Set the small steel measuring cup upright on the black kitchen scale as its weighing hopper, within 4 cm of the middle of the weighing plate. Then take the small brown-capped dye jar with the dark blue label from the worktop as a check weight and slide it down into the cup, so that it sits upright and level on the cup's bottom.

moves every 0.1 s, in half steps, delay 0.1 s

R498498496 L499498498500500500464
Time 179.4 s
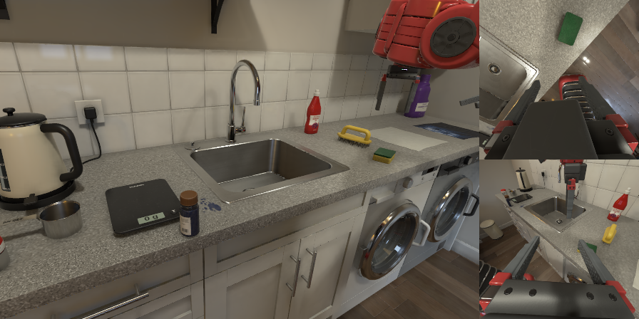C523 R683537457412543520527511596080e735517396 L637548478500600500597500476080e610482436

L489498501500498500500
L476498506502496499500
L447498515502492499500
L414500525504488498500
L383500532504482498500
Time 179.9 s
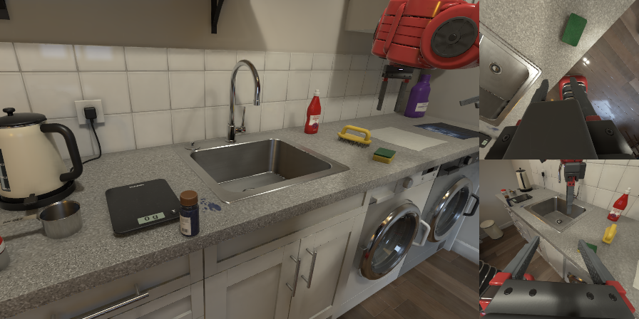C523 R683537457412543520527511596080e735517396 L632548480500600501598500478044e608482436

L367502534505480497500
L357504530505478497500
L354504523506478499500
L352504515506478499500
L351504508504478500500
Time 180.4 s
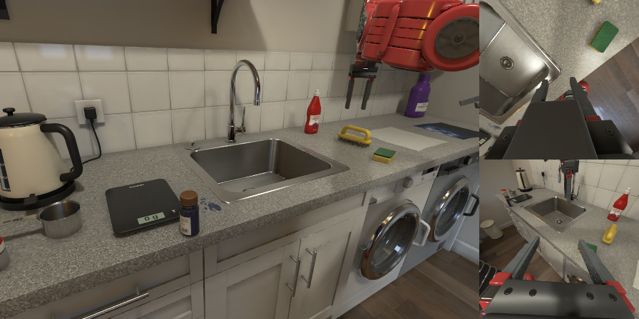C523 R682537457412543520527511596080e735517396 L605549486502600504600499492044e591483436

L351504500504478500500
L350504491504478503500
Re503498501 L352504481504478503500e413502471
L353504474504478503500
L353504466503478501500
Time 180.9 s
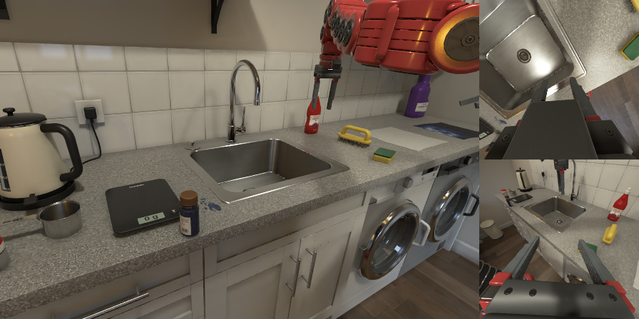C523 R682537457412543520527511596080e735517396 L578551486501600507600499506044e572485432

L357506460503478501500
L358506453501478502500
R501498497 L361508447502478504500
L363506441500478504500
L364506436502480504500
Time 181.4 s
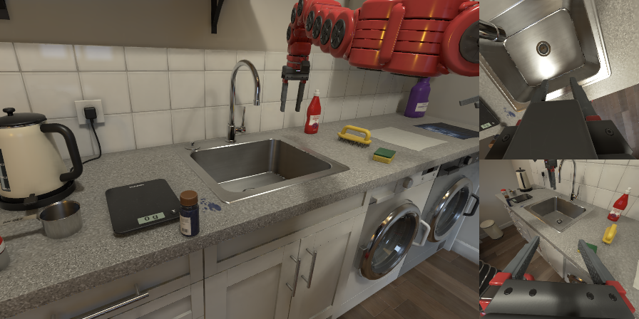C523 R682537457412543520527511596080e735517396 L546553478498600508597500523044e555487424

L365504433502480504500
L365504433505478504500
L363500437508478507500e435498441
Re503498501 L361496442512478510500e437500440
L360492445515478512500e440502437
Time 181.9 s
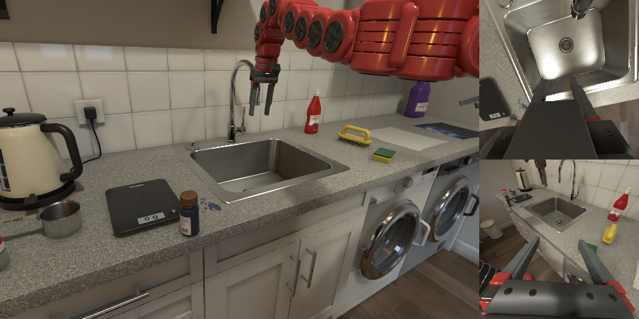C523 R682537457412543520527511596080e736517396 L518554465494599511593502537044e540489412

L360490445516476514500e445506439
L361490442516476514500
L364492434516476514500
L367490428516476514500
L370492421516476514500
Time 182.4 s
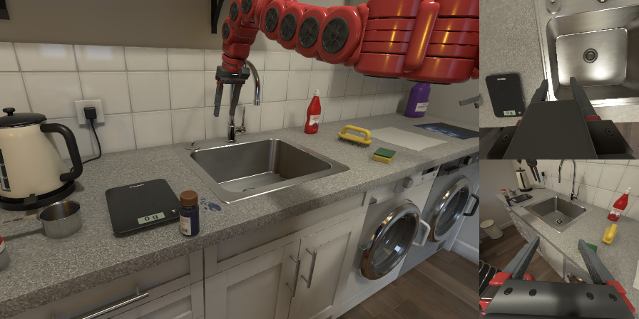C523 R682537457412543520527511596080e736517396 L490553454483597519585505552044e529489400

L374492415516476514500e463542438
L376492411517476516500e474560446
L380494405516476517500e478564450
L383496399515476515500
L388496394513476516500
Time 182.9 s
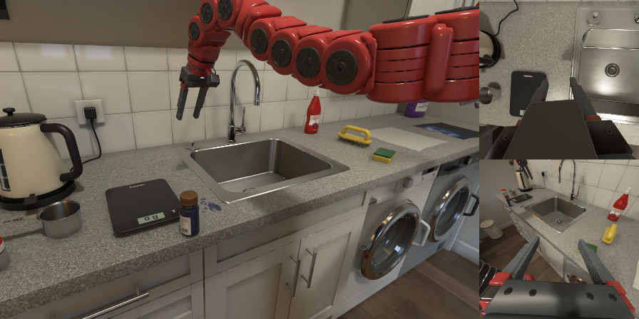C523 R682537457412543520527511596080e736517396 L467552439471592526576506564044e521498387

L392496390513474516500
L395496386514474518500
L401492385514474518500
L404494379514474518500
L411496375511474517500
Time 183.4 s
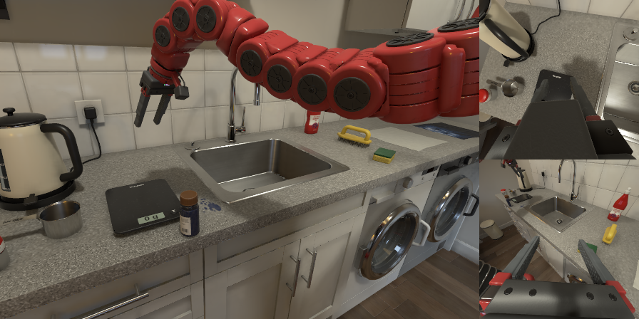C523 R682537457412543520527511596080e736517396 L445551418457586528563506577044e516505375

L414496371512474519500
L418492369511474521500
L422494369511474521500
L427500378510476519500e482540444
L434504397508480516500e480530449
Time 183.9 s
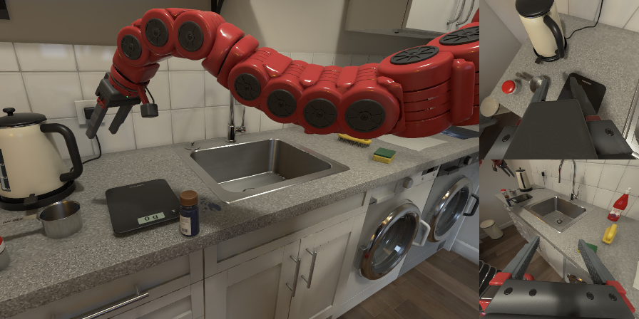C523 R682537457412543520527511596080e736517396 L426551390441577525546506589044e512513362

L445508430507486512500
L462508459
hold
L494502492
hold
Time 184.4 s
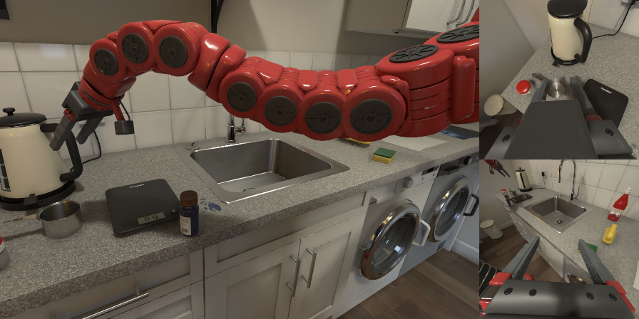C523 R682537457412543520527511596080e736517396 L416553379434572523539506592044e509516354

hold
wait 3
L503494496
hold
L503494496
L503496496
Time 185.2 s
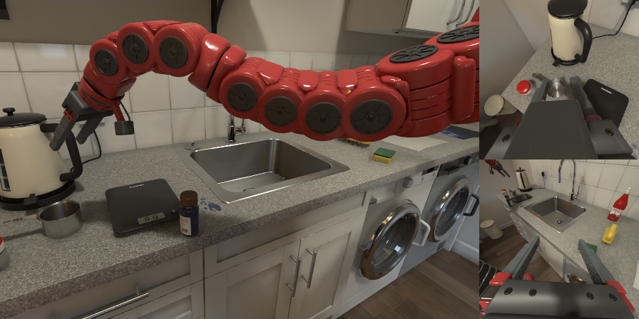C523 R682537457412543520527511596080e736517396 L416553379434572523539506592044e509516354

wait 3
R501506497e499510503 L501506497e498508501
R501520497e499524503 L501520497e498522501
R501536497e499540503 L501536497e501538502
R501552497e498552501 L502552499e501552502
R501560497e498558501 L504558498e501558502
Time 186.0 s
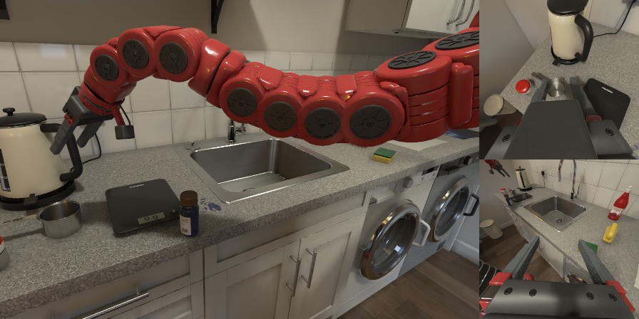C523 R682540457412543520527511596080e736520396 L416555378434572523539506592044e509519354

R501558497e500558500 L504558498e501558502
R503558496e500558500 L503556496e501558502
R503552496e500554500 L501552497e500554500
R503550496e500552500 L501550497e498554501
R501550497e501552502 L501548497e498552501
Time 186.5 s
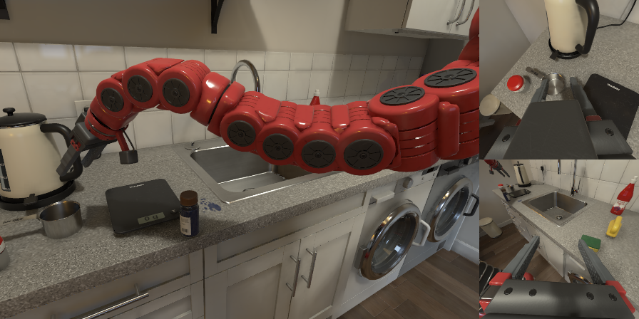C523 R682552457412543520527511596080e735531396 L417567378434572523539506592044e509530354

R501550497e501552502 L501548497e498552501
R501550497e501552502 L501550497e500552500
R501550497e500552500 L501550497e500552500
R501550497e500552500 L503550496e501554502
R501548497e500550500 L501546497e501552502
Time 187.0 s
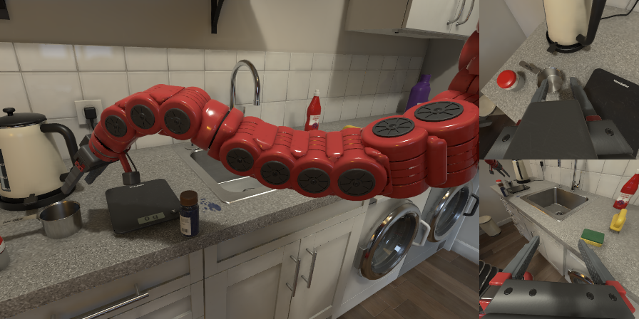C523 R682562457412543520527511596080e735542396 L416578378434572523539506592044e509541354

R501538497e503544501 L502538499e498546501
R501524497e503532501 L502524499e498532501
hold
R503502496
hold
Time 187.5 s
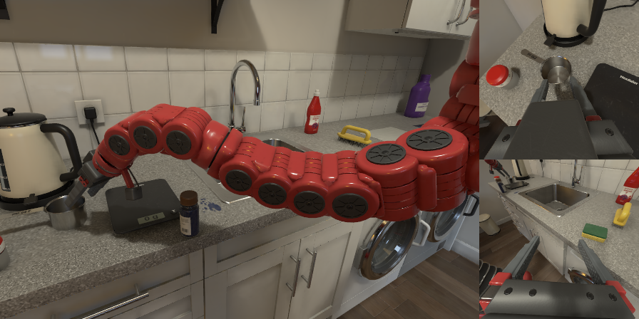C523 R682570457412543520527511596080e735550396 L417585379434572523539506592044e509549354

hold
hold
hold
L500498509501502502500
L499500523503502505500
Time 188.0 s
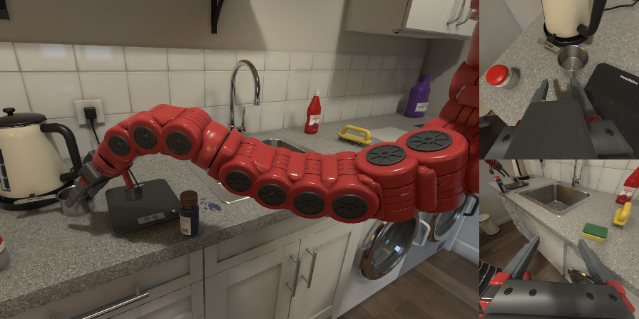C523 R682570457412543520527511596080e736550396 L417586378434572523539506592044e509549354

L495502550505504509500
L492504574507506514500
L485506592509510518500
L480512594510510519500
L465520584508510520500
